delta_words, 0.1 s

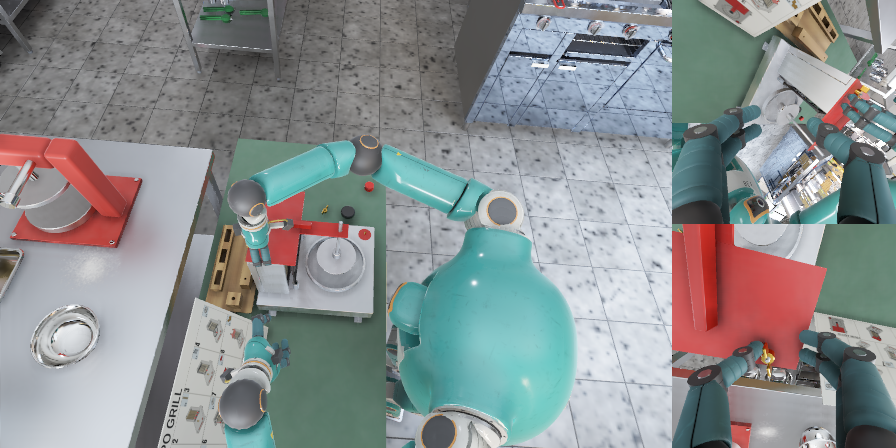R -137 849 387, 0 100 0, 18 0 -98, 39, tips 0 -31 146, 12 25 146, -12 24 146. L -92 839 182, 8 77 64, -41 -55 72, 51, tips 0 34 146, 12 -33 147, -12 -33 147. Base. Camera 1174, 5 88 48, 100 -5 0

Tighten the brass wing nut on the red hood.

R away 3 tipaway 0 close 4t500505500i500500500m500501500 L right 0 tipaway 0 close 1t500500500i500499500m500500500 B500500500
